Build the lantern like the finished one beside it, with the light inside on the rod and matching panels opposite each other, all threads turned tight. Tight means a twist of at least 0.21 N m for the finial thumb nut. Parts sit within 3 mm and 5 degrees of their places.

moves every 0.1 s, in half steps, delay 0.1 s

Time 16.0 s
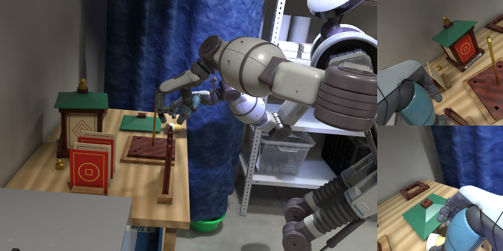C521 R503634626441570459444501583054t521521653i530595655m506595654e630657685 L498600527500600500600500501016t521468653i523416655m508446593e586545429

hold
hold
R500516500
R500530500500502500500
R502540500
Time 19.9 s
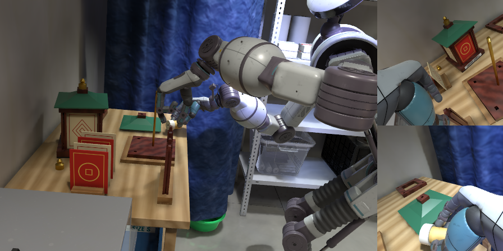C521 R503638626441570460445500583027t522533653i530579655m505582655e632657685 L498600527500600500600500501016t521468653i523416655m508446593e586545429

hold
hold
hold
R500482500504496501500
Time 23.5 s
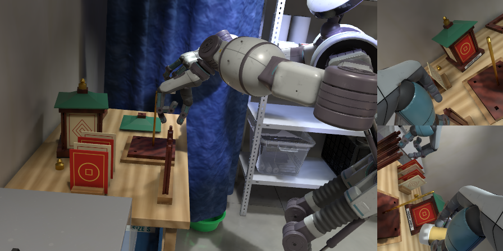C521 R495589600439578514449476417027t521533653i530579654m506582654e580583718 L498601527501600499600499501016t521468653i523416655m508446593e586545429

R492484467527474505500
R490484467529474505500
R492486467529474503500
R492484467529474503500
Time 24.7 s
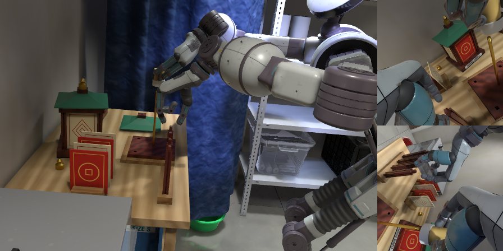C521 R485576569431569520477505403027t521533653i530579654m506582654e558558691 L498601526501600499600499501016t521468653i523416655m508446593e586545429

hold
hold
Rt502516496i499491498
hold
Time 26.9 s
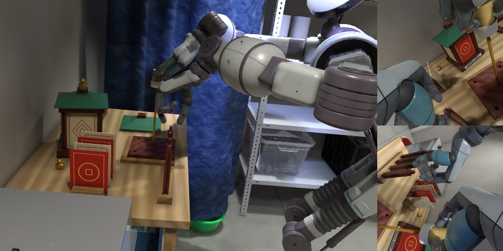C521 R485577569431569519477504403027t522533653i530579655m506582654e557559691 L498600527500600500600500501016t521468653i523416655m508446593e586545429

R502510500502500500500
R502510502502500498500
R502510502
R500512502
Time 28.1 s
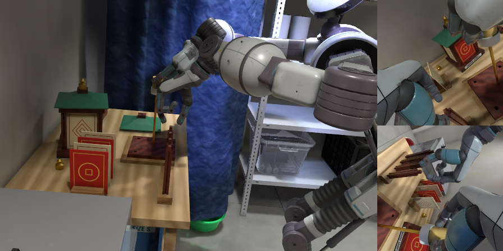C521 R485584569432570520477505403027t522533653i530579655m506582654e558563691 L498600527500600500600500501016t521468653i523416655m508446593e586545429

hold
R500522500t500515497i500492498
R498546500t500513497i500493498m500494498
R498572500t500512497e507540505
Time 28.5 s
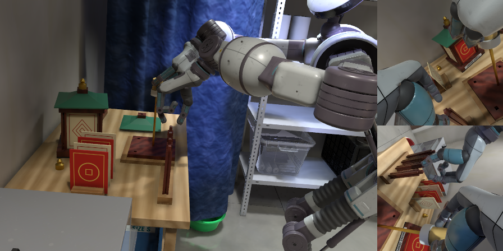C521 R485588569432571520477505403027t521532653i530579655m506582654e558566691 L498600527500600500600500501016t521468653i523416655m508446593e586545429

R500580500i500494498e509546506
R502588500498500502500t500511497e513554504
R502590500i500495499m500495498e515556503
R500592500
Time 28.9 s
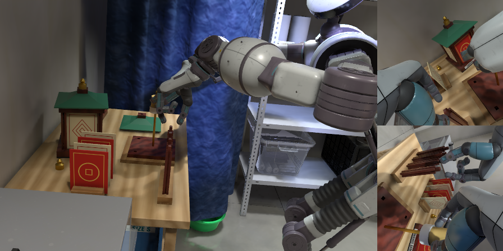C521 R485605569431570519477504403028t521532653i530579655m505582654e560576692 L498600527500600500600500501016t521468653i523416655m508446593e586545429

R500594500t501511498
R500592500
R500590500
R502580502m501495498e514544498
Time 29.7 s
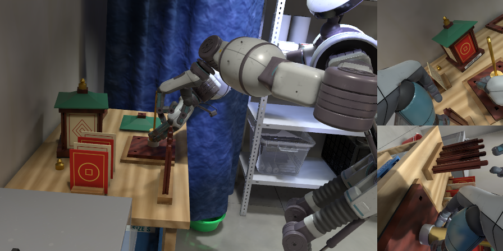C521 R485635569431570519477504403028t521532653i530579655m506582654e566594691 L498600527500600500600500501016t521468653i523416655m508446593e586546429

Rt500500499i500501500m500501500
Rt501500500
R500502500t501499500i500501500m500501500
Ri500501500m500501500
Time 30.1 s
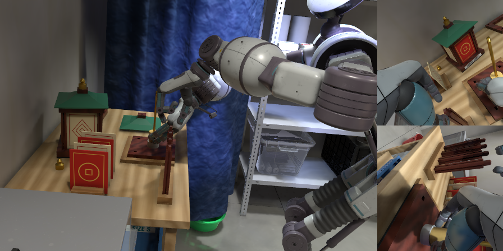C521 R485635569431570519477504403031t521530653i530580655m506584655e566594691 L498600527500600500600500501016t521468653i523416655m508446593e586546429

Rt501497500i500503500m500503500
Rt500494500i500508500m500506500
Rt500492500i500512500m500509500
Rt500492500i500512500m500509500
Rt500495500
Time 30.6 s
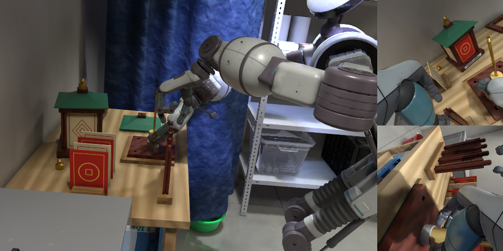C521 R485635569431570519477504403047t521524653i530590655m506591655e566594691 L498600527500600500600500501016t521468653i523416655m508446593e586546429

Rt500498500
hold
hold
L500502500
L500516500
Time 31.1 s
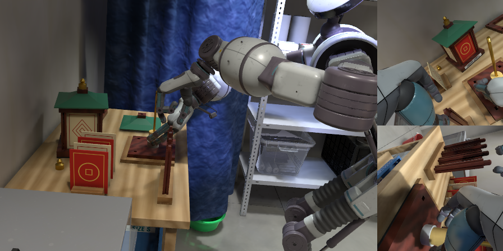C521 R485635569431570519477504403055t521520653i530596655m506595655e566594691 L498601527500600500600500501016t521468653i523416655m508446593e586546429

R500496500 L500534500500498500500
R500476500 L500548500
R500450500 L500550500
R500420500e482448503 L500542500
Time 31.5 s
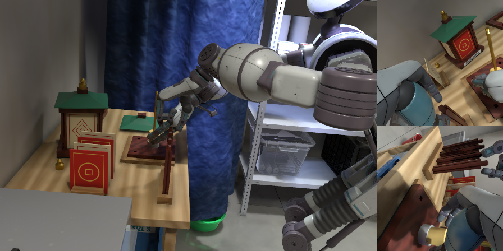C521 R485631569431570519477504403055t521520653i530596655m506595655e565592691 L498609527501600499600500501016t521468653i523416655m508446593e585545429

R500400500e478434504 L502534500t500497500i500502500
R500386500 L500518500t500494500i501506500
R500392500500502498500
R498404498495512495500 Lt500495500i501506500
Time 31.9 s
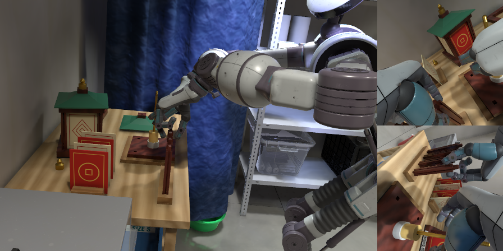C521 R485609569432570520477504403055t521520653i530596655m506595655e561579692 L498613527500600500600500502009t521463653i523421655m508446593e585545429

R498416498488524490500 Lt500496500i500505500
R497424496484530489500e484472477 Lt500496500i500505500
R496422499484532489500e484470477 Lt500496500
R496422501483532487500e483470475 Lt500498499i500504499m500500499
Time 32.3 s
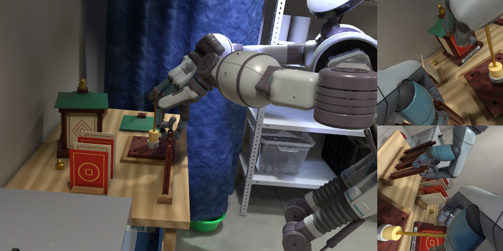C521 R485593569441577524459497409055t521520653i530596655m506596655e558572688 L498613527500600500600500502004t521460654i524425656m508446593e585545429

R497428505483532487500e484472477 L500498500t500494498i501507498m500500497
R497428517484534489500 L500480500t501491497i502510496m500501496
R499432527484532489500 L496464503i501509497m500500496
R502438542481532487500 L479458520t501490497i501509497m500500496
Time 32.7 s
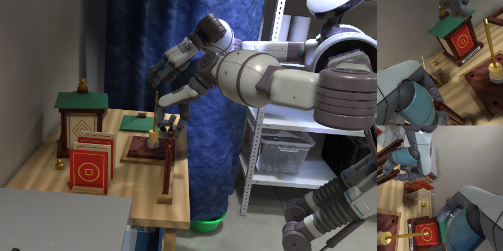C521 R485579572455585526439492421055t521520653i530596655m506596655e555567684 L498610527500600500600500502003t521460653i524426655m508446589e585545429

R502450555483532487500 L460466540m500500496
R501468565484532489500 L441478557500498500500t501491498m500500496
R502480569484530489500 L431488567
R503490571484530489500e519502537 L423492571t502491498m500500496
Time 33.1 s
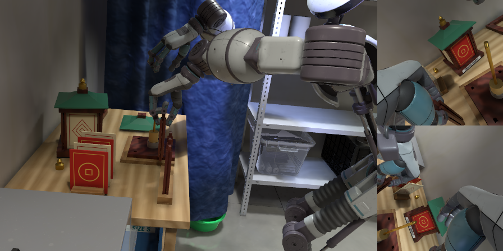C521 R486571584468592524422489438055t521520653i530596655m506596655e557567689 L487605537501600500600499502003t521459653i524426655m508446584e571520441

R505490572486532488500 L424492573500498502500e413424595
R505492574486532488500 L422490575m500500496e419442594
R505494574483532487500 L422492577500498502500e424456595
R504494577483532487500 L425490581m500499498
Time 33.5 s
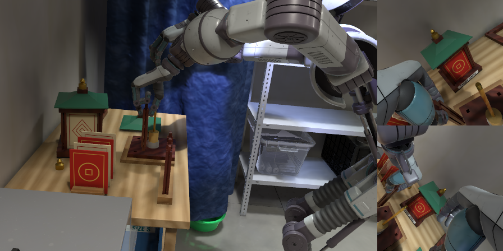C521 R488569599481596518410490459055t521520653i530596655m506596655e561568697 L471603552501600499600499504003t521459653i524426655m509446580e554506461

R506494576483532487500 L434492585500498502500
R506494576483532487500 L456492593
R505494574483532487500 L483492600
R506498576483532487500 L511500598500498502500
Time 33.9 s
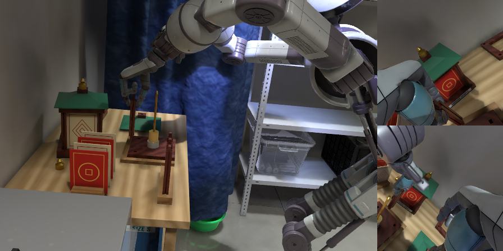C521 R489569614493599509402495481055t521520653i530596655m506596655e566571704 L462602571500600499600500505003t521459653i524426655m509445579e542500481

R508500576484532489500 L528510590e461512556
R507506564490522492500 L528524564e467532530
R504512544495512495500 L516532532e478528514
R500512522 L505524507e489514508
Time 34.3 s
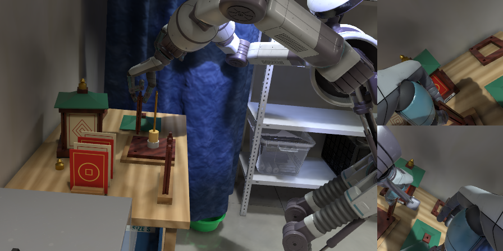C521 R491570627501600500400501498055t521520653i530596655m506596655e571574710 L466606585500600499600500506003t521459653i524426655m509445579e535503490

L502512500
hold
hold
hold
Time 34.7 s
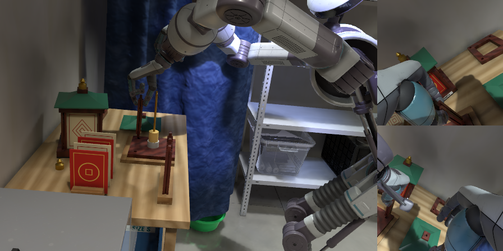C521 R491570628501600501400501498055t521520653i530596655m506596655e572574711 L467607585500600499600500505003t521459653i524426655m509445579e534504490

R500500500
hold
hold
hold
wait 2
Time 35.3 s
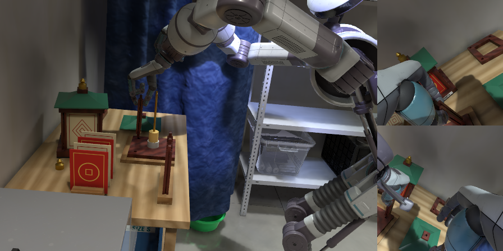C521 R491570628501600501400501498055t521520653i530596655m506596655e572574711 L467607585500600500600500505003t521459653i524426655m509445579e535504490

hold
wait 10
L500500500500498500500
L500500500498496498500e496510501
Re501494504 L500502502497496496500e494516499
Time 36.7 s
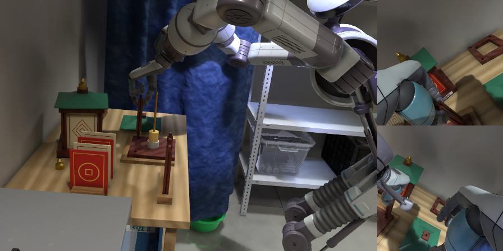C521 R491570628501600501400501498055t521520653i530596655m506596655e572574711 L467607585500600499600500506003t521459653i524426655m509445579e534504490

L500508500e493518497
L500510500e495512497
L502514500e495516495
L500512500e495514497
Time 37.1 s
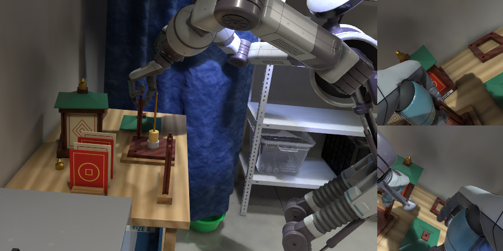C521 R491570628501600501400501498055t521520653i530596655m506596655e572573712 L467609585501600498600499508003t521459653i524426655m509445579e533508489

L500512500e496512499
L500512500
L500512500
L500512500
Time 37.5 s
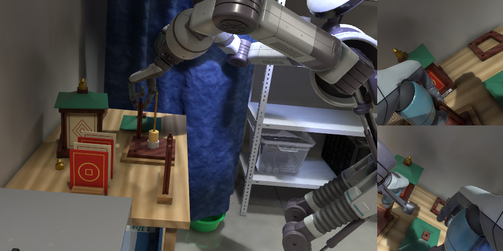C521 R491570628501600501400501498055t521520653i530596655m506596655e572573712 L467611585501600498600499508003t521459653i524426655m509445579e532510489

L500510500
L500506500
hold
hold
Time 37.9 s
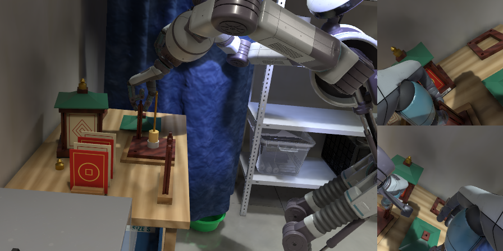C521 R491570628501600501400501498055t521520653i530596655m506596655e572573712 L467613585501600498600499508003t521459653i524426655m509445579e532510490

Lt502494499i501506499
Lt500498500i500501500
Lt500501500i500500499
Li500500499
Lt500501500i500499500
Lt500501500i500499500
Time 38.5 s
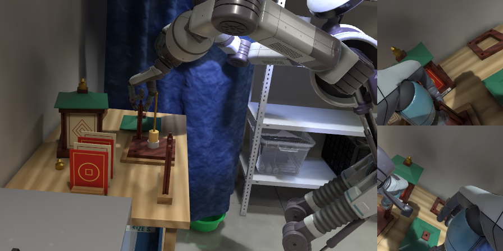C521 R491570628501600501400501498055t521520653i530596655m506596655e572573712 L467613585501600498600499508006t521461653i524424655m509445579e532510490

Lt500504500i499496500
Lt500507500i499493500m500500502
Lt500505500i499493500m500501509
Lm500500507
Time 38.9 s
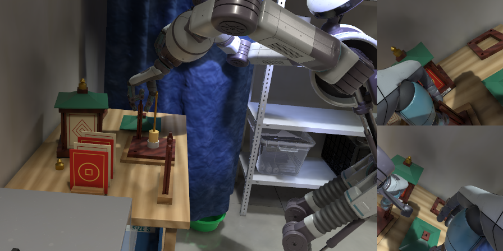C521 R491570628501600501400501498055t521520653i530596655m506596655e572573712 L467613585501600498600499508015t521467653i523418655m509445582e532510490

Lm500500504
Lm500500503
Lm500500503
hold
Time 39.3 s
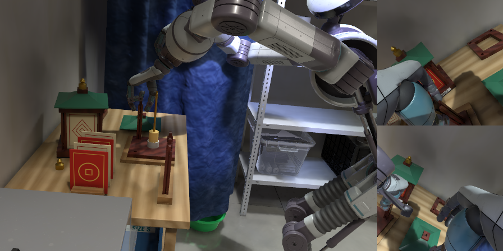C521 R491570628501600501400501498055t521520653i530596655m506596655e572573712 L467613585501600498600499508016t521467653i523416655m509446589e532510490

L500492500m500500503
L500470500m500500503
L500442498
L499412494m500500502
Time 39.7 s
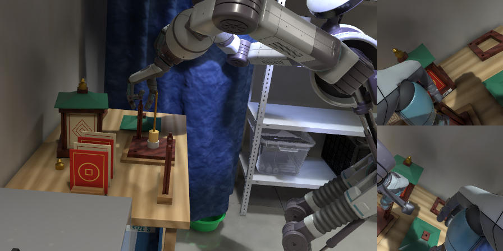C521 R491570628501600501400501498055t521520653i530596655m506596655e572573712 L467607585501600498600499508016t521467653i523416655m509446591e534508488

L497398482
L490404455500502500500
L483430426e544498427
L480470400502502500500
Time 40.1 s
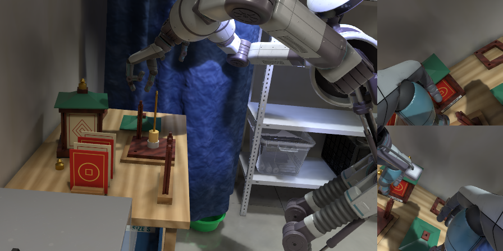C521 R491570628501600501400501498055t521520653i530596655m506596655e572573712 L465589577501600498600499507016t521467653i523416655m509446593e541502479

L486500389
L504516386500502500500
L525516392
L549516400500502500500
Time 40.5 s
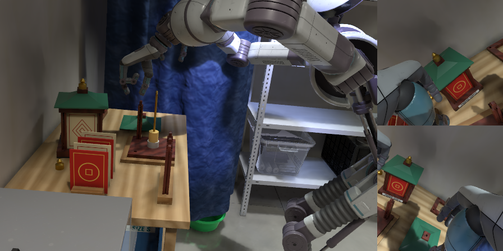C521 R491571628501600501400501498055t521520653i530596655m506596655e572573712 L465590554501600499600499505016t521467653i523416655m509446593e553510460

L564516405500502500500e578568401
L573516408e582584404
L576518411500502500500
L576518415
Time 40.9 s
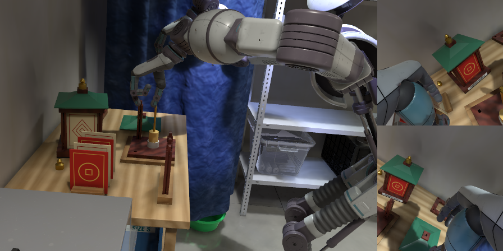C521 R491570628501600501400501498055t521520653i530596655m506596655e572573712 L479593535500600500600500504016t521467653i523416655m509446593e570527440

L577518417
L575520418498502498500
L568522425
L549526444
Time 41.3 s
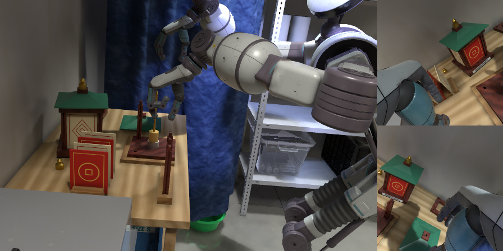C521 R491570628501600501400501498055t521520653i530596655m506596655e572573712 L496598517499600500600501503016t521467653i523416655m509446593e590554427

L529522468500500498500
L510514488
L502504498
hold
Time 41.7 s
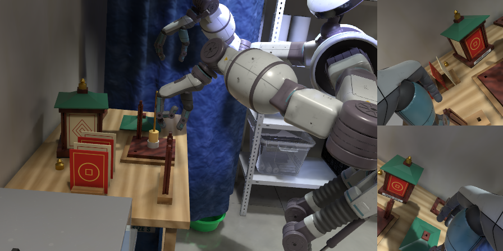C521 R491570628501600501400501498055t521520653i530596655m506596655e572573712 L498600515500600500600500503016t521467653i523416655m509446593e596563425

hold
hold
hold
L502502498
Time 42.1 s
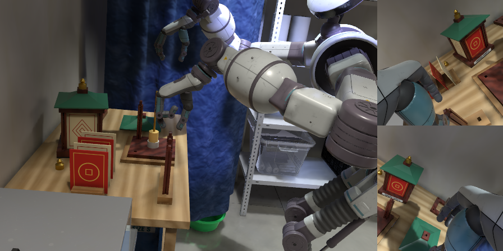C521 R491570628501600501400501498055t521520653i530596655m506596655e572573712 L498600515500600500600500503016t521467653i523416655m509446593e596562425

hold
hold
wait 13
L500502500
L500516500
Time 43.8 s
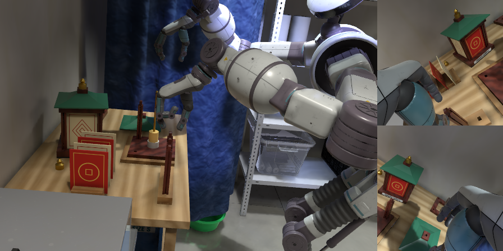C521 R491570628501600501400501498055t521520653i530596655m506596655e572573712 L498600514500600500600500503016t521467653i523416655m509446593e596563425

L500534500500502500500
L500546498
L500550498
L500544500
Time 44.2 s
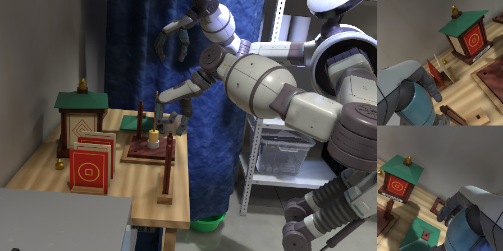C521 R491570628501600501400501498055t521520653i530596655m506596655e572573712 L498607514500600500600500502016t521467653i523416655m509446593e598565425

L500534502
L500518500
hold
hold
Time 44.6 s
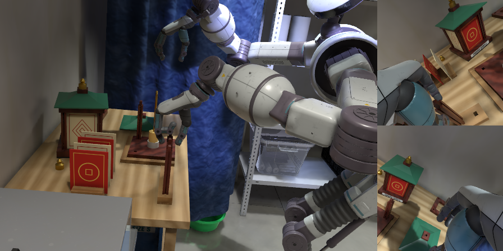C521 R491570628501600501400501498055t521520653i530596655m506596655e572573712 L498613514500600500600500502016t521467653i523416655m509446593e598566425

Lt500498500i500501500
Lt500495500i500504500
Lt500495500
Lt500495500i500504500
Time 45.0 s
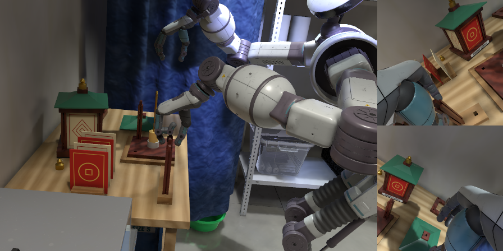C521 R491570628501600501400501498055t521520653i530596655m506596655e572573712 L498613514500600500600500502010t521463653i523419655m509446593e598566425

Lt500495500i500504500
Lt500496500i500504500
Lt500496500i500505500
Lt500495500i500505500
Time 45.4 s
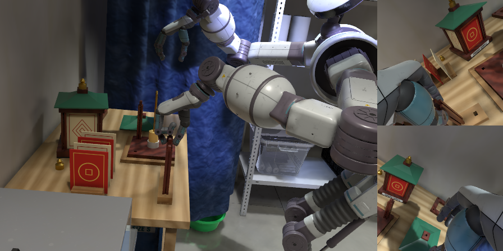C521 R491570628501600501400501498055t521520653i530596655m506596655e572573712 L498613514500600500600500502004t521459654i523423655m509446593e598566425

Lt500497499i500502499
Lt501494498i501505498m500500497
Lt501491497i501508497m500501496
hold
Li501509498m500500496
